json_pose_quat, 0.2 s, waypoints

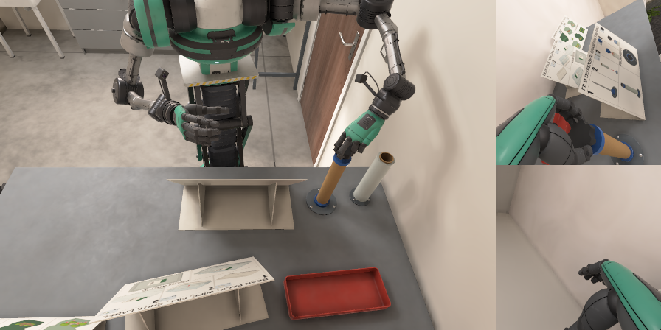R 447 -80 489, 36 93 11, 84 -37 40, 96, tips 15 -12 123, 21 106 124, 4 106 125, -13 107 122, -28 104 102. L 485 298 319, -1 1 -100, -40 91 1, 37, tips 17 -22 124, 25 -72 125, 5 -74 125, -10 -41 58, -21 -40 52. Base. Camera 956 -162 987, -57 18 -80, 25 97 4
{"right": {"position": [0.447, -0.080, 0.489], "rotation": [0.287, -0.462, -0.480, -0.688], "gripper": 0.096, "thumb": [0.015, -0.012, 0.123], "index": [0.021, 0.106, 0.124], "middle": [0.004, 0.106, 0.125], "ring": [-0.013, 0.107, 0.122], "little": [-0.028, 0.104, 0.102]}, "left": {"position": [0.485, 0.298, 0.319], "rotation": [0.002, 0.206, -0.978, -0.005], "gripper": 0.037, "thumb": [0.017, -0.022, 0.124], "index": [0.025, -0.072, 0.125], "middle": [0.005, -0.074, 0.125], "ring": [-0.010, -0.041, 0.058], "little": [-0.021, -0.040, 0.052]}, "base": [0.000, 0.000, 0.000]}

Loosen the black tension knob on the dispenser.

{"right": {"position": [0.449, -0.079, 0.489], "rotation": [0.287, -0.463, -0.480, -0.688]}, "left": {"position": [0.488, 0.298, 0.315], "rotation": [-0.002, 0.401, -0.916, -0.003], "gripper": 0.022, "thumb": [0.020, -0.063, 0.106], "index": [0.022, -0.050, 0.119], "middle": [0.005, -0.052, 0.116], "ring": [-0.010, -0.041, 0.057], "little": [-0.021, -0.041, 0.051]}, "base": [0.000, 0.000, 0.001]}
